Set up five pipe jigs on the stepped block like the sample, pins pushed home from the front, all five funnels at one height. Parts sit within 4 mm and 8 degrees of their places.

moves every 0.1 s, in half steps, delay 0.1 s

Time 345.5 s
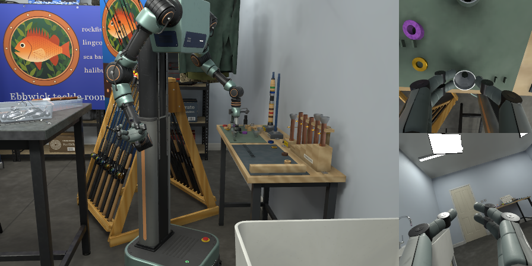C513 R436570562491455411404528496031t500475645i512523647m488523647e415524631 L560615765500600500506500400033t500525645i512476647m488474646e505506792

L511458485500502500500
L525456464501510502500
L541462441501516502500
L554468425499518503500
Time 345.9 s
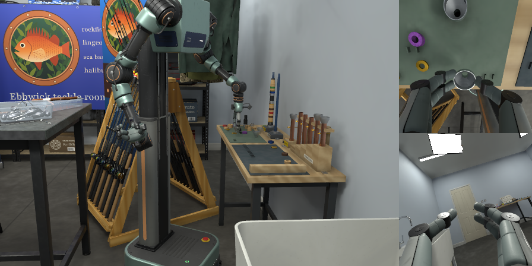C513 R436570562491455411404528496031t500475645i512523647m488523647e415524631 L564607759500600500501500400033t500525645i512476647m488474646e509502795

L559468416498520501500
L562466413498522501500
L564464412496524501500
L561464415496524501500
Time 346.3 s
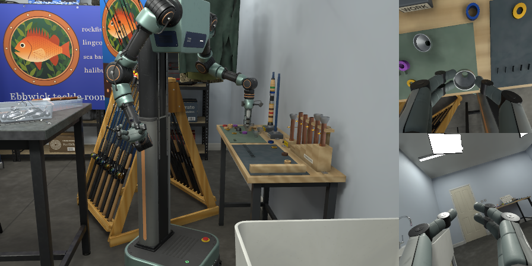C513 R436570562491455411404528496031t500475645i512523647m488523647e415524631 L577600741498600499485499401033t500525645i512476647m488474646e513516784

L562464417497524499500
L562462417497522499500
L560460414496522501500
L555460416498522501500
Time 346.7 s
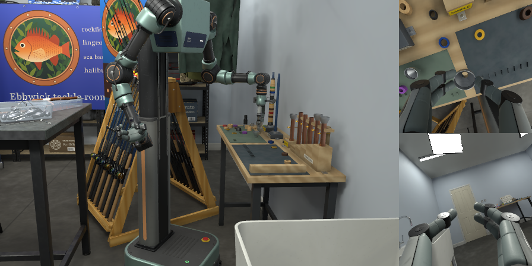C513 R436570562491455411404527496031t500475645i512523647m488523647e415524631 L590592722498600497467496406033t500525645i512476647m488474646e521530765

L554456414498522501500
L551454413498522501500
L549454412500522500500
L545452413500522500500
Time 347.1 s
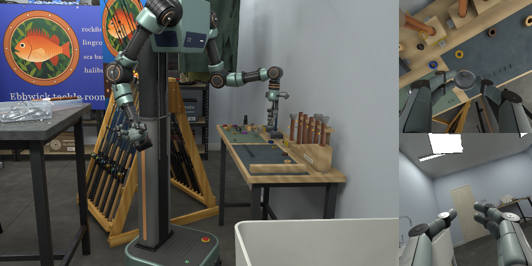C513 R436570562491455411404527496031t500475645i512523647m488523647e415524631 L602582703496600496452494413033t500525645i512476647m488474646e532535742

L545448413500522500500
L546450415500522500500
L548452416500522500500
L552452415501524497500
